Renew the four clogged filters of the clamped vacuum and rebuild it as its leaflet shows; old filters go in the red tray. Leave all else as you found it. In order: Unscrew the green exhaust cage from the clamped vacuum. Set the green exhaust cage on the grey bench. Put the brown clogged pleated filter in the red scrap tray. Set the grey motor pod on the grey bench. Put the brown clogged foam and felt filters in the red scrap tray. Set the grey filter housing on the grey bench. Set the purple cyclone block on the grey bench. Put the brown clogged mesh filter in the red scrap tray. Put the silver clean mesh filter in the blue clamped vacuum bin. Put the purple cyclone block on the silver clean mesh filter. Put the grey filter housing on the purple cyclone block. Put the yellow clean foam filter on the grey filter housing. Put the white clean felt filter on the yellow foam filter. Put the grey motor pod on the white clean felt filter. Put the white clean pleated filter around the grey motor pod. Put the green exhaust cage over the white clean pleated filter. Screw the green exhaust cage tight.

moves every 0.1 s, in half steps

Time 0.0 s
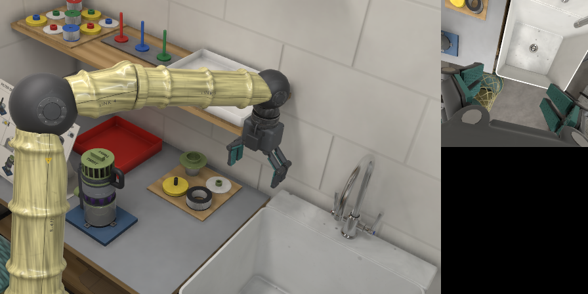C536 R540706504500600500581500441112e434634448

hold
hold
R498504500498498500500
R496508501498496502500e509498494
R494514501496494503500e516494487
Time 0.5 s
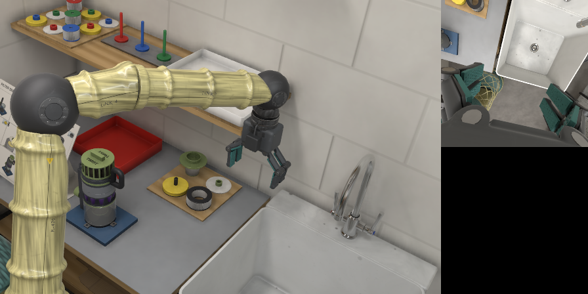C536 R540707504499600499582501443112e435634447

R492520500495492503500e521494483
R490524500493490506500e525494481
R486526503493486506500e530492477
R485528505493484506500e535490472
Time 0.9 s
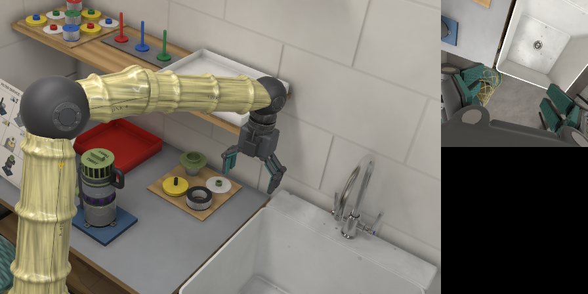C536 R537713505496600494587501451112e440633443

R481528506493482506500e540490467
R477530507493478506500e544492464
R475528507493474506500e547494460
R473524508493472506500e552494457
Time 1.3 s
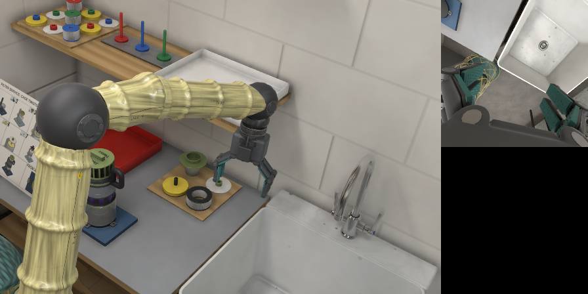C536 R533718506494599488593502465112e449631435

R469518510495472503500e556494454
R468514513496470501500e555496450
R466508515498466500500e557500448
R461502520500466498500e559502447
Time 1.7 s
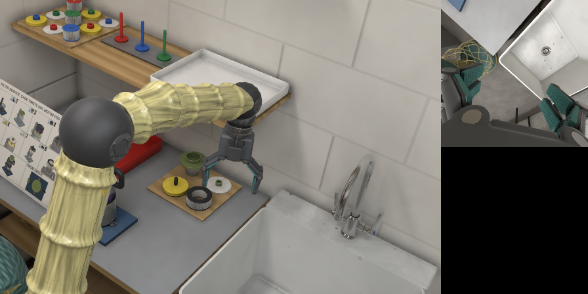C536 R525722509497598483600501491112e461630424

R449498529502470498500e559504451
R431500541502478498500e554508466
R413504553502488498500e548512486
R399506557504496499500e542512497
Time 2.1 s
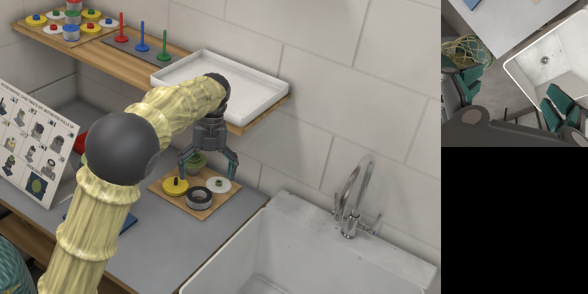C536 R511722517502599484600499505112e472631417

R392502553504502501500e539512502
R390498543504504501500e538514505
R395494536507502503500e535514503
R400488529507502503500e535514501
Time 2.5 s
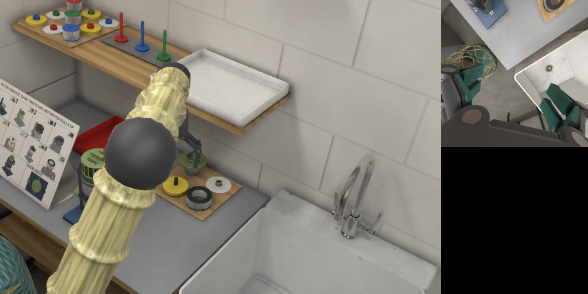C536 R485721528503599488600498504112e479634418

R404484522507504503500e535514501
R411482516509504502500e533514501
R421480512509504502500e531514500
R428478507507504503500e527512501
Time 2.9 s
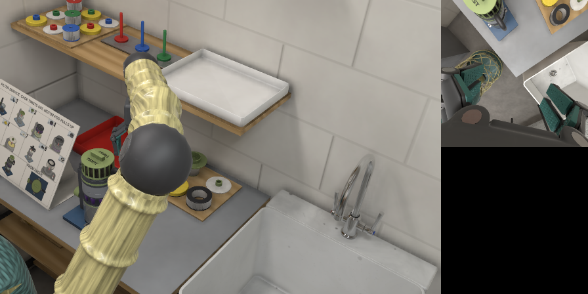C536 R466716531502600494600498501112e485637419

R435478503507504503500e525512501
R445480501507504503500e522510499
R455482499505504503500e518508500
R463484499505502503500e516508501
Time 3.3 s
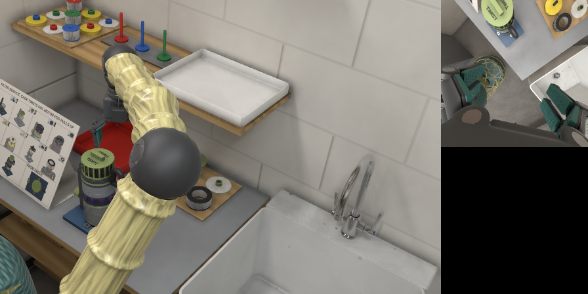C536 R455711531501600498600499499112e489638419

R471488500505502503500e514506499
R481492498e510504500
R489496498e504502501
hold
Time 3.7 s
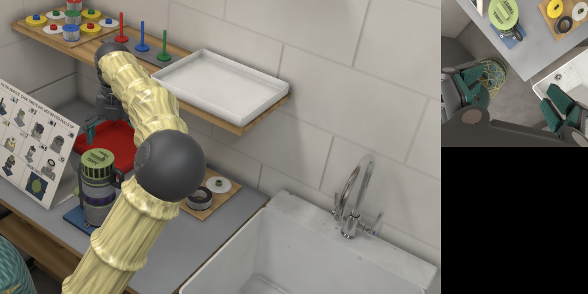C536 R451710531500600500600500498112e491639419

hold
hold
B501500502
B509500512
B522501529
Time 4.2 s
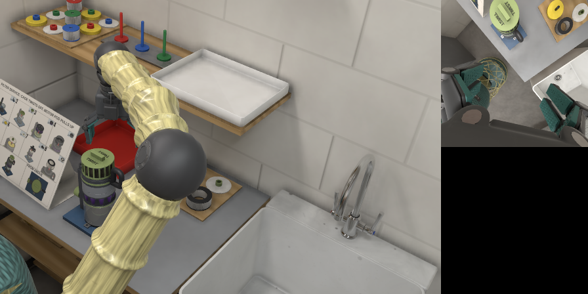C536 R450709532500600500600500499112e492639422

R502504510 B533501545
B541502554
R496500502 B544502559
B540502554
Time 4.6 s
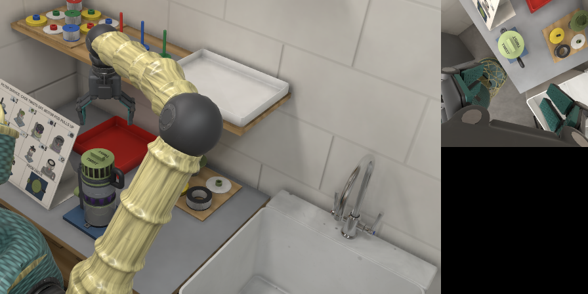C536 R440710558500600500599500515112e499639454

B533502544
B522501528
R500498494
R502496492
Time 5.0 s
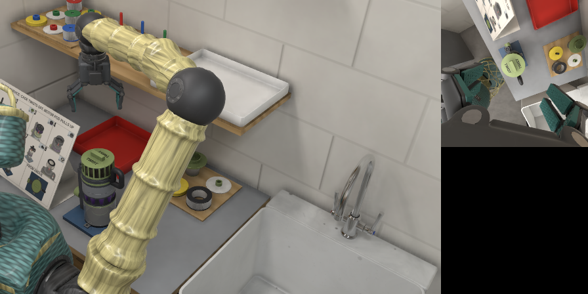C536 R432710572500600499597500524112e500639473

hold
hold
hold
hold
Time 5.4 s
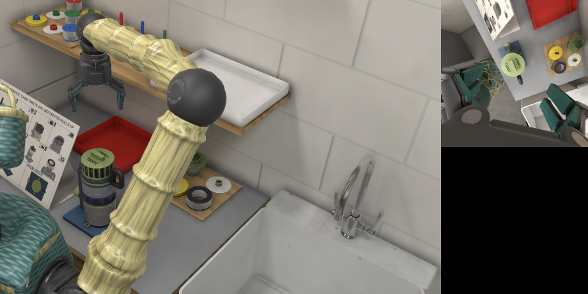C536 R432710571500600500597500524112e500639473

hold
hold
hold
R500502500
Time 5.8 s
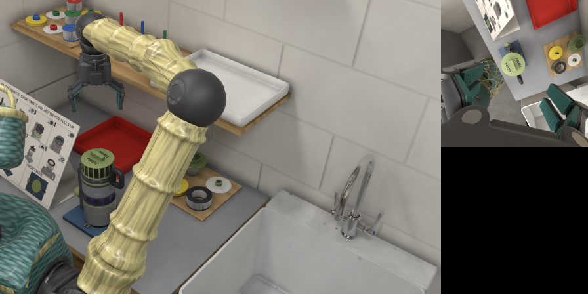C536 R432710571500600500597500524112e500639473

R500510498e500510500
R498524500e500524500
R500536502e500536500
R500546500e500540502
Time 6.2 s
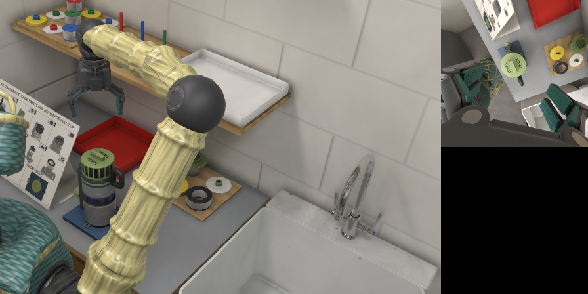C536 R432715571500600500597500524112e500644473

R500548500e500540500
R498544500e500540500
R498540500e500540500
R500538500e500540500
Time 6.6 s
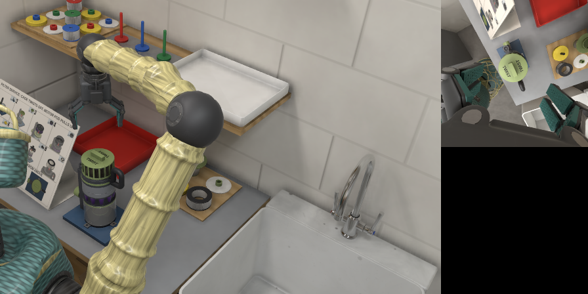C536 R432724571500600500597500524112e500653473

R500538500e500540500
R500538500e500540500
R498538500e500540500
R498538500e500540500
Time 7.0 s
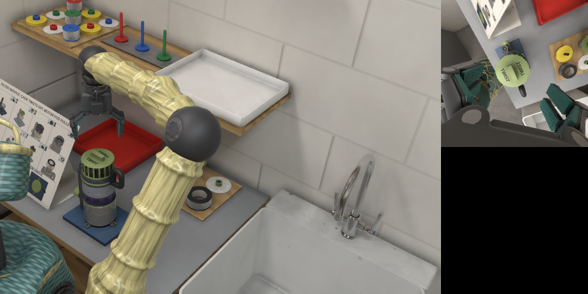C536 R432733571500600500597500524112e500662473

R500530500e500538498
R500516500e500528498
hold
hold
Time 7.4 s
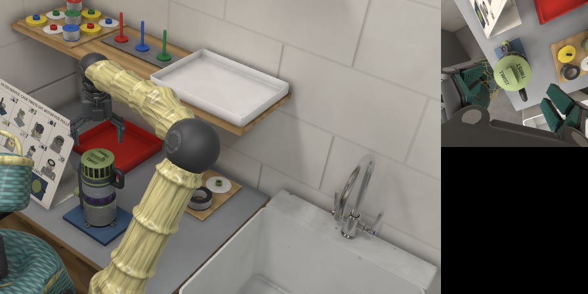C536 R432738571500600500597500524112e500668473

hold
hold
hold
R494502496500516500460e504504500
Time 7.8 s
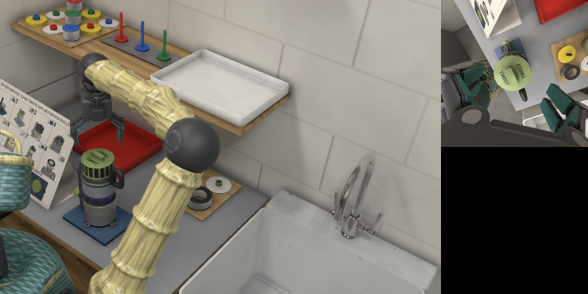C536 R432738571500600500597500524112e500667473

R490502493502536500460e504502500
R494500496502562500460e477486485
R498498498500586500460
R498500498500598498483e426462459
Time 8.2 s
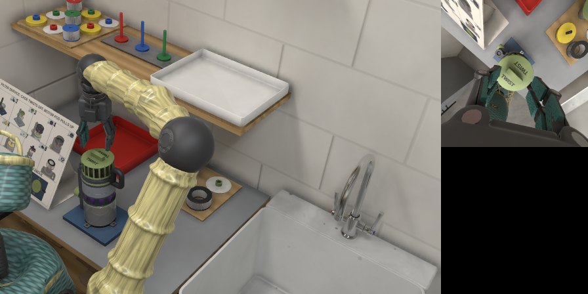C536 R431738570500600500598500478058e494664469

R498498500502598498500
R502500500502598500500
R500498500500600500500e418474465
R500498500500600500500e447486481
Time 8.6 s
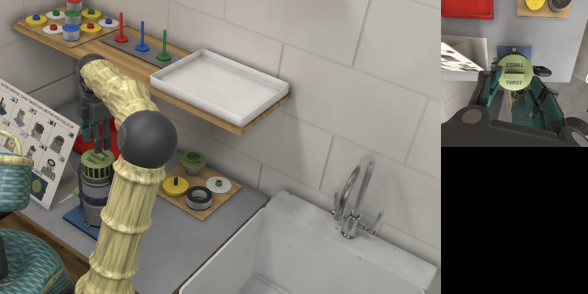C536 R431738570500600500555500416056e476657461

R502500500502598498500e480494493
R502502500502600498500e498498498
R498500500500598500500e502500500
R498500500500598500500e502502502
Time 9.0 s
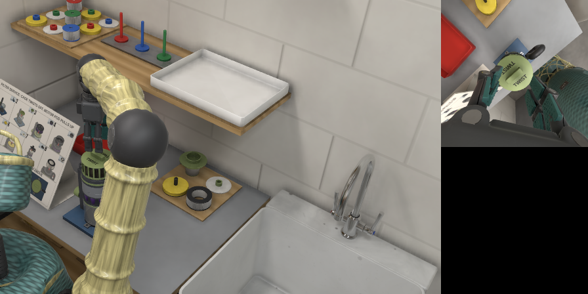C536 R431738570500600500491500400056e474656460

R500500500500592498500e502500500
R500502500500556500500e502500500
R498504500500520500500
R500504500
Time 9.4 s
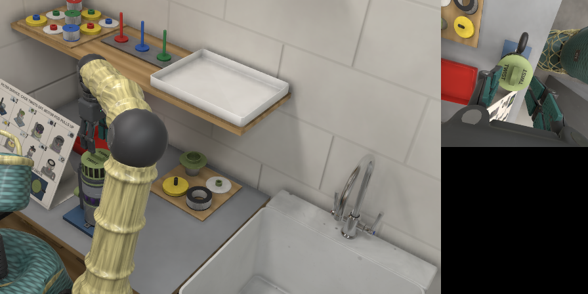C536 R431738570500600500441500419056e473656460

R500502500
hold
hold
R500514500500500500484
